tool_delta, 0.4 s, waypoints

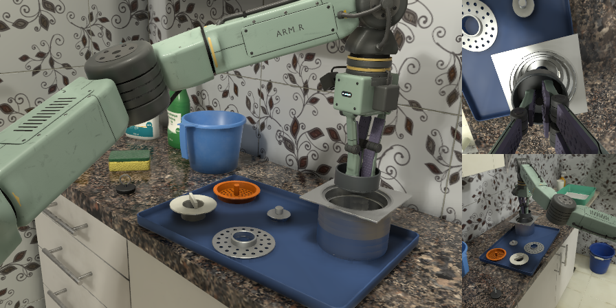R 202 250 695, 0 100 0, 81 1 58, 8. Base. Camera 1211, 0 31 95, 100 -1 0

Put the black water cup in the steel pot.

R502505549499500500492 B500500500
